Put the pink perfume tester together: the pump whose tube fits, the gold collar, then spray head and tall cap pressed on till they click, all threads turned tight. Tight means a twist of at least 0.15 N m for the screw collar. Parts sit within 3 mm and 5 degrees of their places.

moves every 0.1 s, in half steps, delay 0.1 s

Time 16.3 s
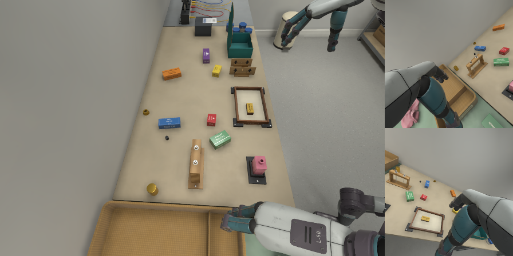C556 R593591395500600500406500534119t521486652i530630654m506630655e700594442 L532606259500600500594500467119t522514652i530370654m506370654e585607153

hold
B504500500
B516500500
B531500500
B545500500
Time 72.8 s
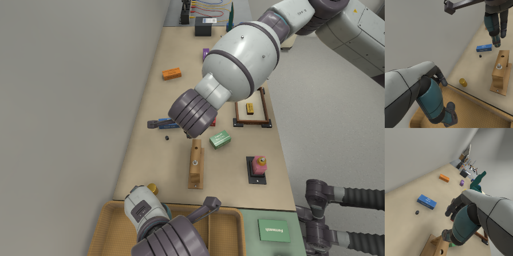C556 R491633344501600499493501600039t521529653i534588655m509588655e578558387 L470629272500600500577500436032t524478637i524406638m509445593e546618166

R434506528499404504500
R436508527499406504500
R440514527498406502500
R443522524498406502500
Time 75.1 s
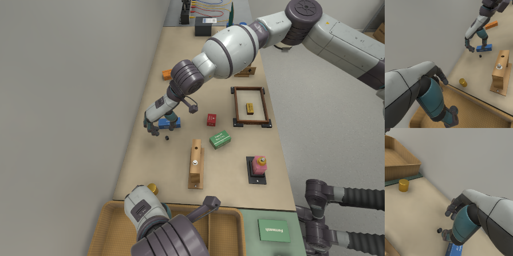C556 R465651355500600500402500483039t521529653i534588655m509588655e588586418 L470629272500600500577500436056t525491649i525388652m507440622e546619166

Lt497511500i506493500m503456510
Lt496504499i504496499m502479500
hold
R500502500i500498500m500498500 L500500502t499497501i501502501m501501500
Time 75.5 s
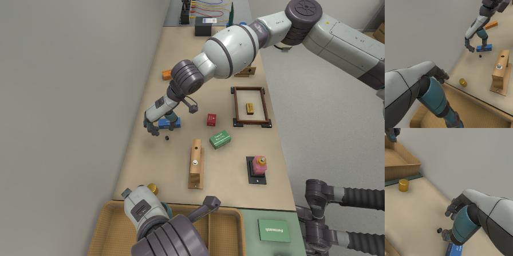C556 R465651355500600500402500483039t521529653i534588655m509588655e588586418 L470629272500600500577500436119t523513652i533372654m508373655e546619166

R502510502t500503501i500496500m500496500 L495504509500498500500t500493502i501504500m501507500
R502522502t501507499i500496499m500496498 L488508522500494500500t500491501i500507500m500511500
R503540504t500500501i500499500m500498500 L477518545500490498500t500490501i500509500m500511500
R503554504t500501500i500499500 L469526566498486500500t500490500i500510500m500511500
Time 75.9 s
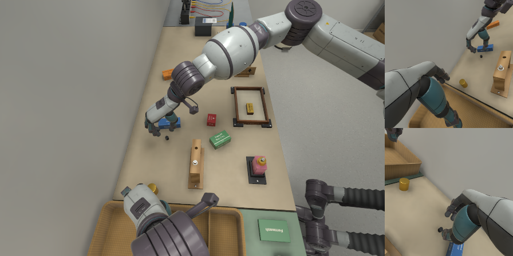C556 R465654355500600500402500483033t521531653i534585654m509585654e588587418 L469630274500600500578500438109t521507654i534377655m509377655e545619168

R501554504t500507499i500497500m500496500 L459534582498482500500t500490500i500510500m500511500e457508570
R500544502t500501500i500499500m500499500 L455540589500480500500t500491500i500511500m500511500e457508579
R502530500 L461548580500480502500t500491500i500511500m500511500
R502524498m500502500 L472554560500484502500t500491500i500511500m500511500
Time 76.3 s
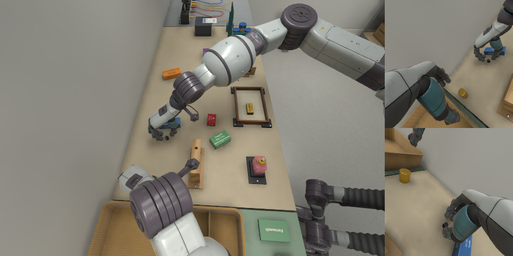C556 R465664356500600500402500483026t522536653i534582654m509582654e588591419 L460637290501600500585499448083t522494654i534390655m509391655e536621182

R500518498 L485544533500490502500t500491500i500511500m500511500
R500514500 L494532511500494502500t500492500i500505500m500505500
R502510500 L500516502t500492500i500505500m500504500
Lt500500499i500502500
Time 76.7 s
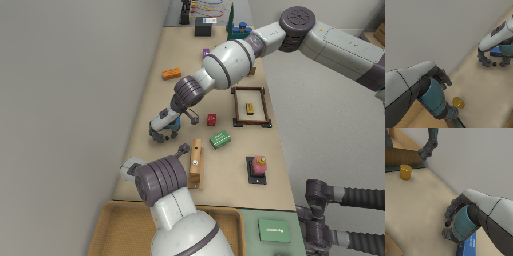C556 R466668355500600500402500483031t521532653i534583654m509584654e587593418 L456646298501600500590499456060t522484654i534403655m509404655e532625190

Lt500497499i500505499m500505499
Lt500500499i500501500m500501500
Rt501499500 L498502500t500499500i500501500
Lt500498500i500499500m500498500
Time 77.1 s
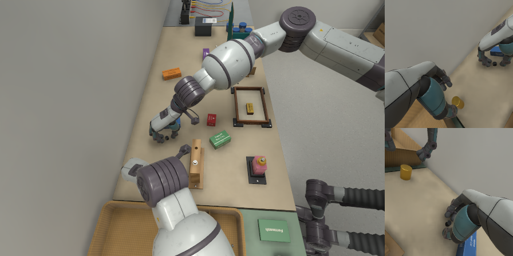C556 R466668355500600500402500483030t521533653i534583654m509584654e587593418 L456647298500600500590500456053t522480653i534406655m509407654e532625190

Rt502499500 Lm500499500
Rt502499501i500501501
hold
hold
hold
Rt502498500 L496502501
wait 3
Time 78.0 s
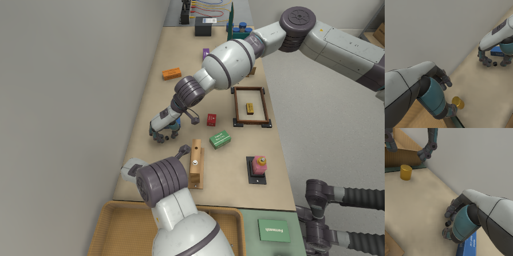C556 R466668355500600500402500482031t521532653i533583655m509584654e588593419 L456647298500600500590500456052t522478653i534406654m509406654e532626190

R500506502t501501500i500498500m500499500 L498510500
R500502502t500504500i500494500m500496500 L498520498
R500500500 L497538496
Rt499504500i500493499m500496500 L499550496
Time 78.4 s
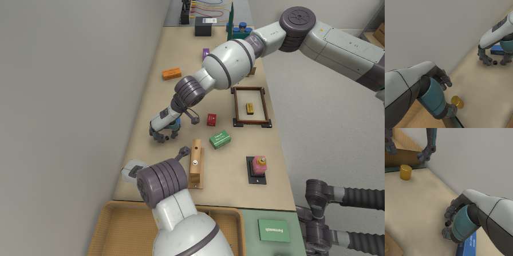C556 R466667355500600500402500483026t522534653i534580655m509581654e588593419 L456650298500600500590500456052t522478653i534406654m509406654e533626190

Rt500504500i500494499m500495500 L499558496e508518488
Rt500504500i500494500 L500554498
Rt500504500m500495500 L500542498
Rt500504500i500496500m500495500 L500528500
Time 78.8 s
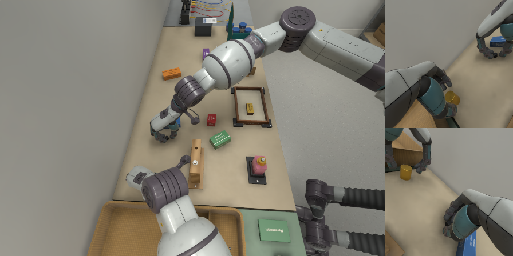C556 R466667355500600500402500483015t522539653i534573655m509576654e588593419 L456661298500600500590500456052t522478653i534406654m509406654e534630188

Rt500504500i500494500m500495500
Rt500504500m500495500 L500502500
Rt500504500i500495500m500495500
Rt500501500i500499500m500499500
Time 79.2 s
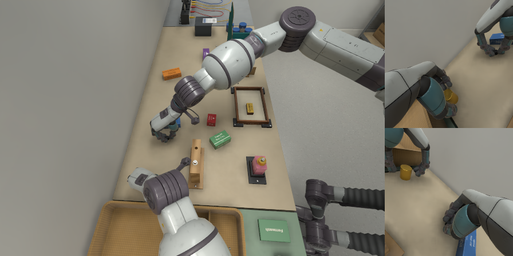C556 R466667355500600500402500483006t522542653i534567655m509571655e588593419 L456663298500600500590500456052t522478653i534406654m509406654e535632188

Rt500505499i499497499m500499499
Rt501510497i499496498m500497498
Rt501512496i499495498m499495497
hold
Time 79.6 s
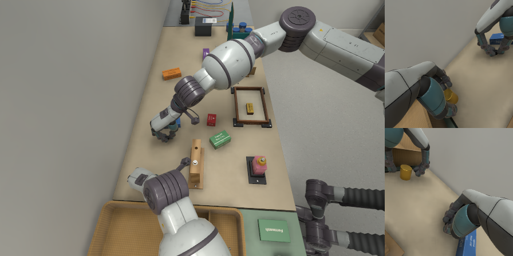C556 R466667355500600500402500483004t522544653i534566655m509570655e588593419 L456663298500600500590500456052t522478653i534406654m509406654e535632188

Rt501511496i499494498m499493497
R500498500t500510497
R500488500
R500470500
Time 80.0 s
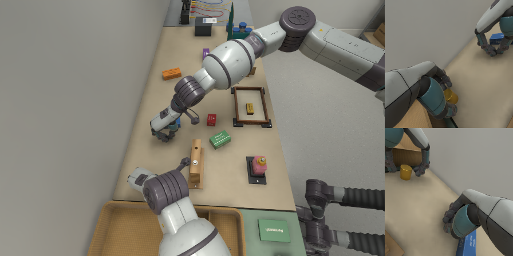C556 R466667355500600500402500483002t522545652i534564654m508570654e588593419 L456663298500600500590500456052t522478653i534406654m509406654e535632188

R506442499e509468503
R517418493e515454505
R538404483e527444514 Le500498502
R559404476e538440520
